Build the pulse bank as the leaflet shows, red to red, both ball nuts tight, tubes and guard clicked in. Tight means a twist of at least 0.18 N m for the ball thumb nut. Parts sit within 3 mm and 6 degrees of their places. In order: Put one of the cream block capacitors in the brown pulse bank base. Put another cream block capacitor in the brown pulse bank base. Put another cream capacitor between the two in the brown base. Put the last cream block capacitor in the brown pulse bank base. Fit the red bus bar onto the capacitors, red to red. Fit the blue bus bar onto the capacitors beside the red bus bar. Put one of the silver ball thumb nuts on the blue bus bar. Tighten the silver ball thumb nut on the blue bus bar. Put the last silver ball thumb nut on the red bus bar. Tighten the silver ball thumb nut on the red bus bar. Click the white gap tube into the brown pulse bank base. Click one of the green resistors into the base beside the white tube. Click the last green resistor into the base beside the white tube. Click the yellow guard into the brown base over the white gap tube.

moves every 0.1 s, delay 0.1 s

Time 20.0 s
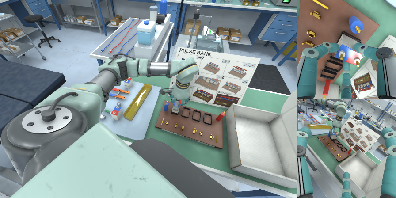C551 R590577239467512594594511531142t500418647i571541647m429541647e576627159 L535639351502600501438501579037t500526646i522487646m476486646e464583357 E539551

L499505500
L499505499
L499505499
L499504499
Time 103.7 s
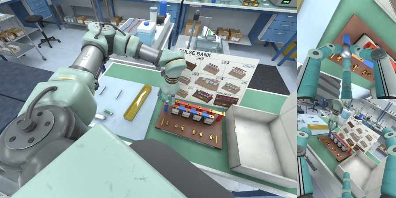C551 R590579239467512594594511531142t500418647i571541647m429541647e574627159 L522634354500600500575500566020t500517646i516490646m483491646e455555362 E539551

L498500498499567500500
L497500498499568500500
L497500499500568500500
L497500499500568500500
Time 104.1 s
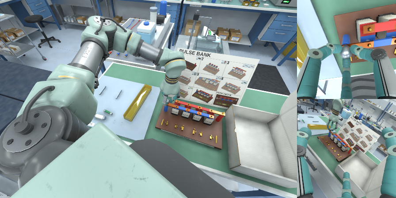C551 R590579239467512594594511531142t500418647i571541647m429541647e574627159 L522634354500600499599500489020t500517646i516491646m484491646e456551362 E539551

L497500499500567500500e507487499
L497500499500567500500
L497500499500567500500
L498499500500567500500
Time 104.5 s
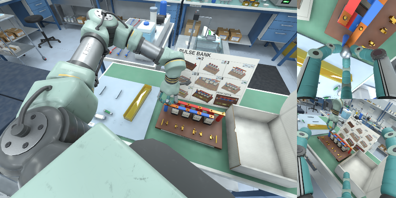C551 R590579239467512594594511531142t500418647i571541647m429541647e574627159 L522634354500600500558499419020t500517646i516491646m484490646e458546362 E539551

L498499500500567500500
L498500500500567500500
L498500500500567500500
L498500500500563500500
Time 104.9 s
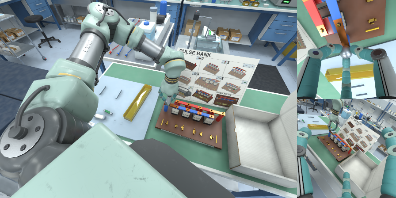C551 R590578239467512594594511531142t500418647i571541647m429541647e575627159 L522634354500600499479499402020t500517646i516491646m484490646e460542361 E539551

L499499500500544500500
L499499500500522500500i482508491m518508491
hold
hold
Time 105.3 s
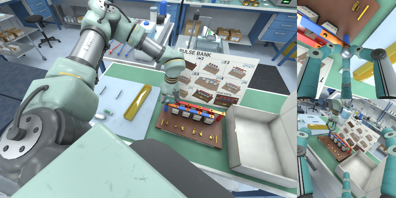C551 R590578239467512594594511531142t500418647i571541647m429541647e575627159 L522634354500600499428499431020t500517646i516491646m484490646e461540361 E539551

hold
L499500500501498500500t500494497i491504496m509504496
L499500500500493500500t500500499i500501500m501500500
L499500500500475500500t500501500i501499500m499499500
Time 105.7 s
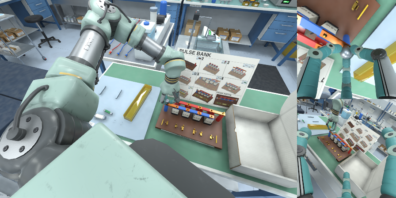C551 R590578239467512594594511531142t500418647i571541647m429541647e575627159 L522634354500600500428500430021t500517646i517491646m484490646e461540361 E539551

L499500500500454500500t500502500i502498500m498499500
L499500499500439500500t500503500i502497500m497498500
L499499499500434500500t500503500i502498500m497498500e498508501
L499498499500433500500m498499500
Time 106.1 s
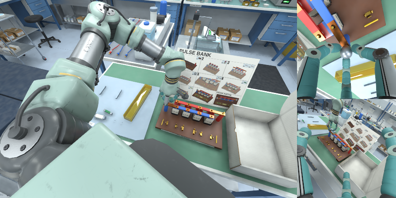C551 R590578239467512594594511531142t500418647i571541647m429541647e575627159 L522634354500600499476500403027t500521646i519489647m481488646e460542361 E539551

L499498499500433500500t500503500
L499499499500433500500m499500500
L499499499500434500500i501500500
L499499500500434500500t500501501
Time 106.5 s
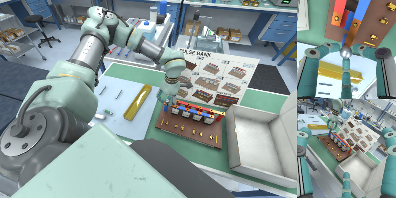C551 R590578239467512594594511531142t500418647i571541647m429541647e575627159 L522634354500600499556499417032t500524646i521488647m480488646e459545362 E539551

L499499500500434500500m499500501
L499499500500433500500
L499499499500433500500m499500500
L499499499500433500500e499510500
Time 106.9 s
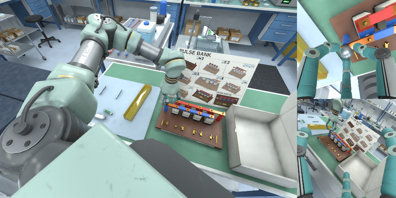C551 R590578239467512594594511531142t500418647i571541647m429541647e575627159 L522634354500600499599500486033t500525647i521488647m478488647e457550362 E539551

L499499499500434500500
L499499499500434500500
L499498499500434500500
L499498499500433501500
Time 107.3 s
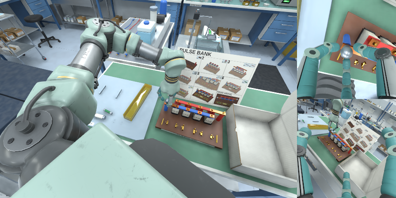C551 R590577239467512594594511531142t500418647i571541647m429541647e576627159 L522633354500600499578500563033t500525647i521488647m478488646e455553362 E539551

L499499500500433501500t500495500i496502500m503502501
L499499500500433500500t500494500i495502500m504502501
L499500499500434500500t500494500i495503500m504502500
L499499499500434500500t500494500i495503500m506503500
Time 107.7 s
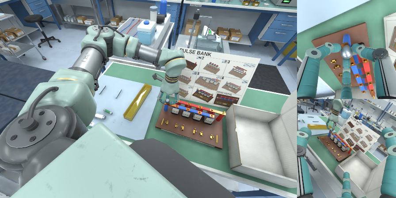C551 R590577239467512594594511531142t500418647i571541647m429541647e576627159 L522633354500600499505501600026t500520647i518489647m481489647e454558362 E539551

L499499499500441500500t500499499i495503499m506503499
L499499499500479500500t500497498i498501499m502501499
L499499499500524500500t500492496i491504495m507506495e504493500
Re498498500 L499499499500555500500t500486494i485507492m513510492
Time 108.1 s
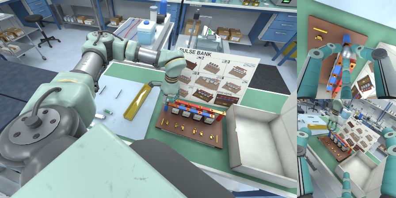C551 R590577239467512594594511531142t500418647i571541647m429541647e576627159 L522633354500600499455501589023t500520647i516491647m483489647e453562362 E539551

L499498499500565500500t500483492i482510490m519511489
L499499499500567500500i484511490
L500498499500567500500t500484493e506484501
L500498499500567499500i485510491
